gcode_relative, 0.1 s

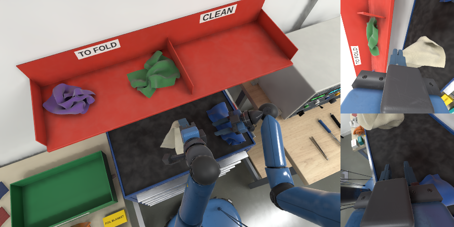R 492 -150 124, 21 82 -53, 97 -25 -1, 36. L 493 24 334, 84 -10 -53, -53 1 -85, 2. Base. Camera 238 157 991, 42 -14 -90, -37 -93 -2

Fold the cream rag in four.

T2 G91 G1 X0.0 Y0.0 Z0.0 A0.0 B0.0 C0.0 S0.0
